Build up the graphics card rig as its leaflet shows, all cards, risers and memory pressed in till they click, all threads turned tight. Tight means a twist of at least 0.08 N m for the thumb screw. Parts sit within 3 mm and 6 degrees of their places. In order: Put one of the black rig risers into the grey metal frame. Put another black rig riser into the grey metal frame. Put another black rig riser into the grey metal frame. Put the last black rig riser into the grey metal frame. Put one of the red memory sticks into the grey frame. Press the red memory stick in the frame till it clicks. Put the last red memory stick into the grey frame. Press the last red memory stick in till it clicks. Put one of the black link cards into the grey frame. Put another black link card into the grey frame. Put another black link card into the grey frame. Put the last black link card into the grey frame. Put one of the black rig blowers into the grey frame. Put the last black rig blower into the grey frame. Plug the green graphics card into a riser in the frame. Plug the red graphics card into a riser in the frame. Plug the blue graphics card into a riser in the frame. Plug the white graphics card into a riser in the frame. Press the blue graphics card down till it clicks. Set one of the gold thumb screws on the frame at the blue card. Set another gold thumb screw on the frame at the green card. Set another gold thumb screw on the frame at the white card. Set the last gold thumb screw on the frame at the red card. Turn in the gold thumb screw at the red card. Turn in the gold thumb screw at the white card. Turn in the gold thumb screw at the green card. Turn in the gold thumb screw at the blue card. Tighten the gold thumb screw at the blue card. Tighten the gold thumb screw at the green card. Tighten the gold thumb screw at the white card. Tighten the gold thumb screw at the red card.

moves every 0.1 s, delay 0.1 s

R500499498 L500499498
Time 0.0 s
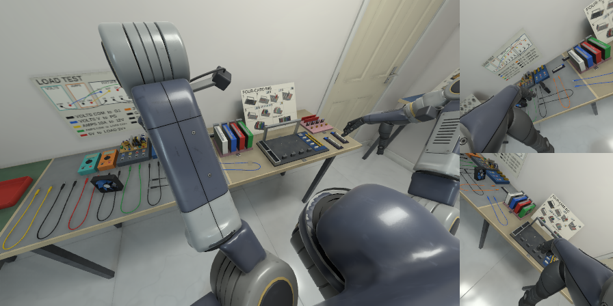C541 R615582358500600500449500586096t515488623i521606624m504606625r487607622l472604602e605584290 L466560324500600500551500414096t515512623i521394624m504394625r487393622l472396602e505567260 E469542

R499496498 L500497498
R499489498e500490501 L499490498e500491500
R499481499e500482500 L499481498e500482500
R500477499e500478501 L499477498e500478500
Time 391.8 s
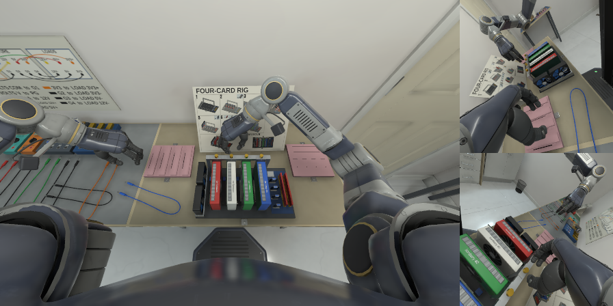C557 R502614329500600500404500472025t515527624i523566625m506566626r490540566l479539560e585593302 L415609314500600500402500483039t515480624i523427625m507426625r490460566l479461559e372553238 E500557

R497521499500486500500e492501504
R499522499500492500500
R500519499
R501511499
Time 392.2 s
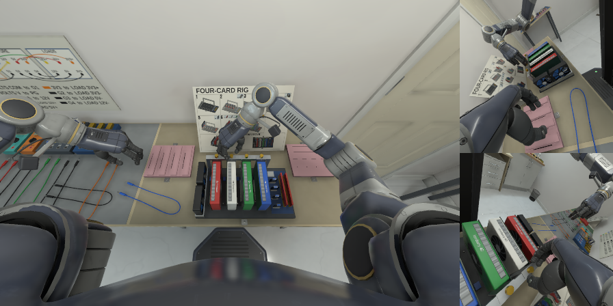C557 R500621329500600499410500456025t515527624i523566625m506566626r490540566l479539560e582594303 L416609314500600500402500483039t515480624i523427625m507426625r490460566l479461559e372553238 E500557

R501503499501500500500
hold
R501499499
Rt500504500i500497500m500495499
R502499499t500505500m500494499
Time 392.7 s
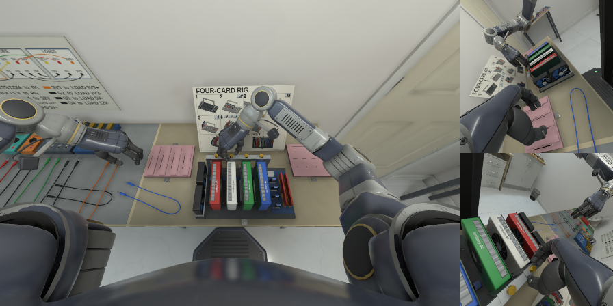C557 R500624329500600500410500456025t515527624i523566625m506566626r490540566l479539560e582596302 L415609314500600500402500483039t515480624i523427625m507426625r490460566l479461559e372553238 E500557

R502498498i500497501
Rt499505500i500497500m500495500
Rt499504500i500496500m500496500
Rt500504500i500494500m500496500
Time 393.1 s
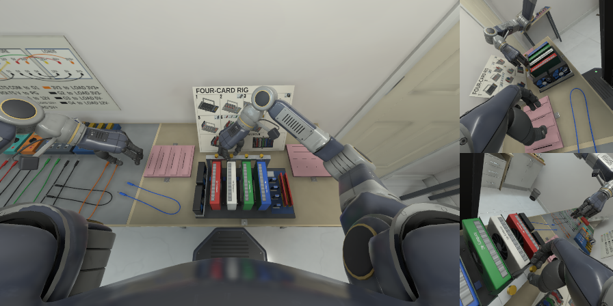C557 R500624329500600500410500456015t515532624i523563626m506560625r490540566l479539560e582596302 L415609314500600500402500483039t515480624i523427625m507426625r490460566l479461559e372553238 E500557

R501500500500502501500t500505500m500495500
R501500499500508501500t500501500i500495500m501500500
R502500499500515500500t500504499i500498499m500499499
R502500499500518500500t501511496i499495498m500496498r500501498l500501498
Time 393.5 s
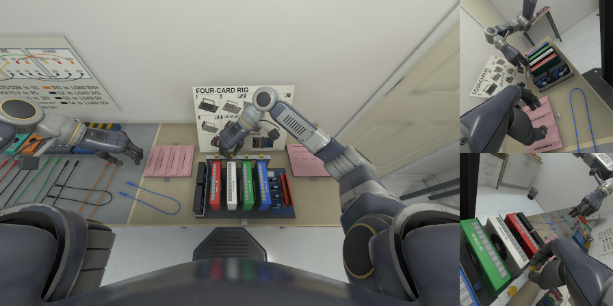C557 R501624329500600500408500461008t515535625i524558626m506557626r490540566l479539560e583597301 L416609314500600500402500483039t515480624i523427625m507426625r490460566l479461559e372553238 E500557

R501500499500518500500t502518493i498492496m499492496r500500497l501500497e509505490
R501499499500518500500t503519493i498490496m499491496l501501497
R501499499500518500500t504518493i498490496m499490495r500500497l501501497
R501499499500518500500m500491496r500500497
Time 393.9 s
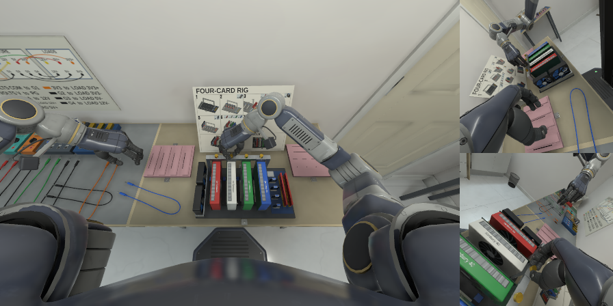C557 R501624329500600500401500488005t513538624i524558625m506557625r490540564l479539557e586599297 L415609314500600500402500483039t515480624i523427625m507426625r490460566l479461559e371553238 E500557

R500499499501518500500t506517493l500500498
R501499499501518500500r500500497l500500498
R501499499500518500500
R501499499500518500500t506515495i498491497m500493497r500501497l500501498
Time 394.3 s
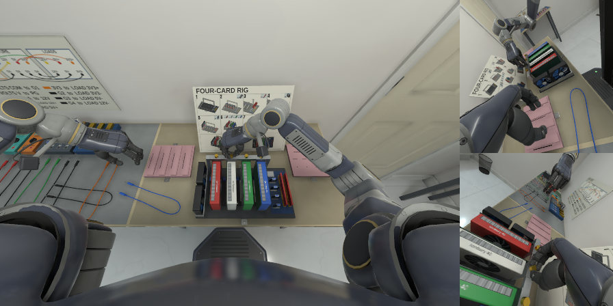C557 R501624329500600500401500515004t513538624i524557625m506556625r490540560l479540555e588603292 L415609314500600500402500483039t515480624i523427625m507426625r490460566l479461559e371553238 E500557

R501499498500518500500t506512496i498493497m500494497l500501498e502504495
R501499498500518500500t507512496i498493498r500501498l500501498
R501499498500518500500t508514496i498493498m499493497r500501498
R501499498500518500500t509515495i498492497m499492496l500501499
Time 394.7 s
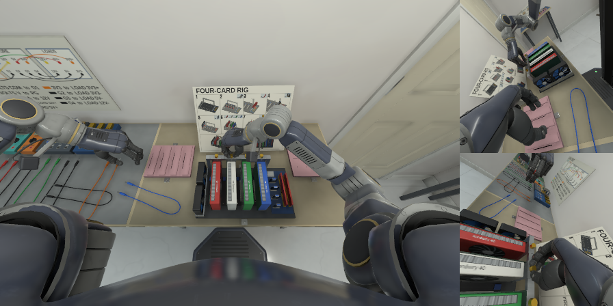C557 R501624329500600500409500542004t512538624i524557625m507556625r490541558l478541552e589605289 L415609314500600500402500483039t515480624i523427625m507426625r490460566l479461559e372553238 E500557

R501499499500518500500t509517494i498491497m499491496r500501499
R501499499500518500500t510518493i497490496m499491495r499502499
R501499499500519500500
R501499499500519500500i497490496m500492496
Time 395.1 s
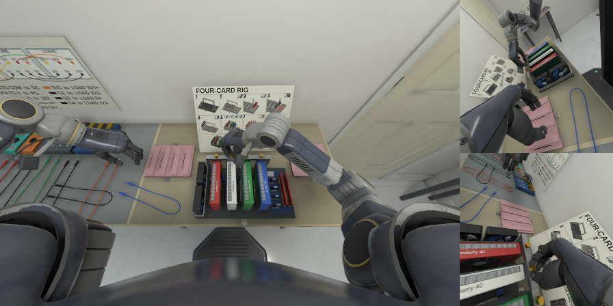C557 R501624329500600500424500565003t512538623i524557625m506555625r490542556l478542551e586608288 L415609314500600500402500483039t515480624i523427625m507426625r490460566l479461559e371553238 E500557

R501499499500518500500t511517493m500493497e492502504
R501499499500518500500
R500499498500518500500t512517493i497488495m500496498
R500499498500518499500
